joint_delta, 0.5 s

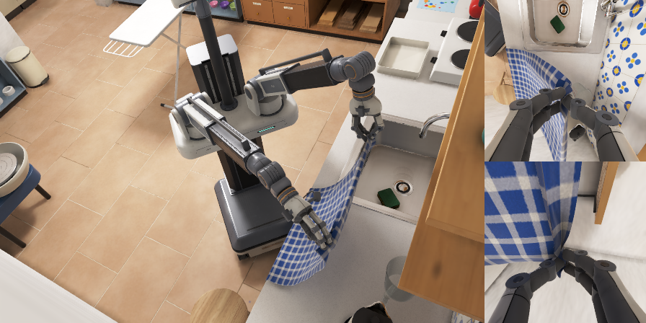R joints -16 108 270 0 -33 -8, 910 74 1354, 93 27 -25, 20 20 96, 0, tips 0 -10 145, 12 3 146, -12 4 148. L joints 17 127 270 0 -112 -152, 640 347 1382, 26 8 -96, 68 69 24, 0, tips 0 4 145, 12 -7 146, -12 -10 147. Torso joints 689. Camera 1329 -107 2336, -62 4 -78, 28 94 -17

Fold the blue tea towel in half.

R499468497502508485500t500530481i500478488m500475484 L506459468502558495500t500471481i500522489m500524487
